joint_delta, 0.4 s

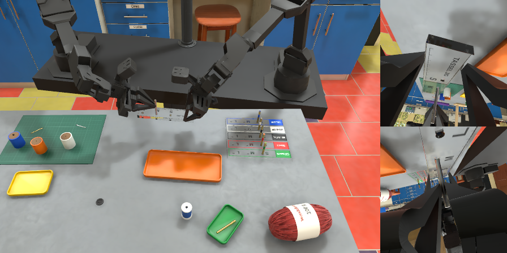R joints 36 36 70 62 67 -94, 416 -1 127, -28 80 -53, -95 -32 1, 5. L joints 39 18 96 30 49 -63, 396 100 84, 4 -51 -86, 100 8 0, 45. Camera 1058 223 715, -69 -11 -72, -16 99 0

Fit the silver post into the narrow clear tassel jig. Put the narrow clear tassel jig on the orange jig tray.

R500504501502500496499 L500500500500500500490
